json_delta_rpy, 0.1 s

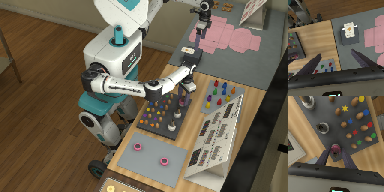R 431 104 48, 0 0 -100, -84 54 0, 49. L 390 459 233, 0 0 -100, 0 100 0, 128. Base. Camera 698 -1017 1223, -30 64 -71, 90 44 2

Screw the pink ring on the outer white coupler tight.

{"right": {"rotation": {"roll": 0.0, "pitch": 0.0, "yaw": 0.3}}}
